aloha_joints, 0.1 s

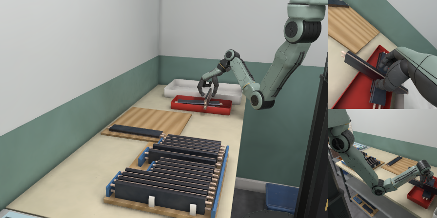R joints 57 21 106 29 -101 -40, 465 -390 923, 0 0 -100, 100 -8 0, 42, tips 20 25 149, 31 87 150, 8 86 150, -14 48 80. Torso joints 630. Base. Camera 416 1432 1443, 16 -93 -33, -98 -18 2
[0.991, 0.368, 1.846, 0.503, -1.760, -0.700, 0.37, 0.020, 0.025, 0.149, 0.031, 0.087, 0.150, 0.008, 0.086, 0.150, -0.014, 0.048, 0.080, 0.630, 0.000, 0.000, 0.000]

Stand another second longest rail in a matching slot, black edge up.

[1.000, 0.362, 1.858, 0.508, -1.768, -0.703, 0.25, 0.020, 0.033, 0.149, 0.031, 0.080, 0.150, 0.008, 0.077, 0.150, -0.014, 0.048, 0.080, 0.630, 0.000, 0.000, 0.000]
